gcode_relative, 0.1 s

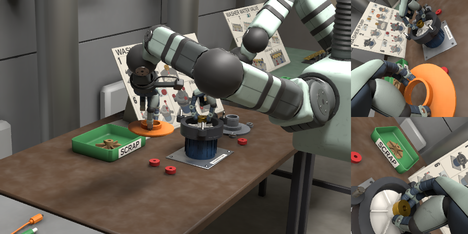R 428 8 120, 0 0 -100, 100 6 0, 24, tips 14 21 104, 21 58 106, 5 57 105, -9 36 47. L 426 274 177, -1 0 -100, -47 88 0, 45, tips 12 -9 105, 20 -67 106, 5 -68 105, -9 -36 47. Base. Camera -331 1405 643, 49 -81 -32, -85 -53 3

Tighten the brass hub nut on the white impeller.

T1 G91 G1 X-0.4 Y-0.7 Z-0.5 A0.1 B0.2 C12.0 S32.1
T1 M100 (thumb) -0.4 -2.2 0.0
T1 M100 (index) 0.0 1.4 0.0
T1 M100 (middle) 0.0 1.7 0.0
T1 M100 (ring) 0.0 -0.1 1.2
T2 G91 G1 X0.4 Y-0.3 Z-0.1 A0.0 B0.0 C0.0 S30.3
